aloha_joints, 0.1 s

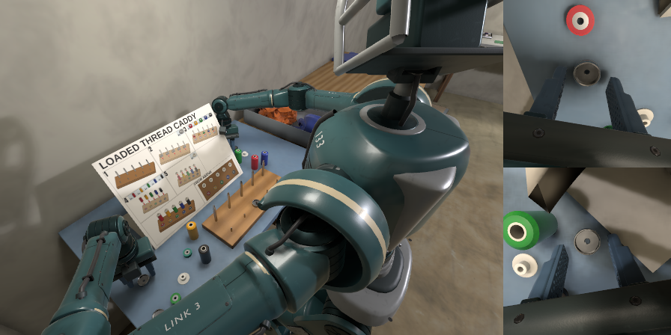R joints 76 20 -87 51 95 -85 -115, 561 -145 29, -20 17 -97, 58 82 2, 44. L joints 78 74 -98 105 82 -72 12, 401 381 30, 0 0 -100, -36 -93 1, 45. Torso joints 402. Base. Camera 13 424 656, 44 -60 -67, -81 -59 0
[1.359, 1.288, -1.706, 1.839, 1.424, -1.261, 0.213, 0.41, 1.326, 0.346, -1.525, 0.884, 1.663, -1.483, -2.014, 0.40, 0.402, 0.000, 0.000, 0.000]

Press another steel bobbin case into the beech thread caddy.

[1.359, 1.288, -1.706, 1.839, 1.424, -1.261, 0.213, 0.41, 1.309, 0.348, -1.530, 0.895, 1.649, -1.462, -1.999, 0.34, 0.402, 0.000, 0.000, 0.000]
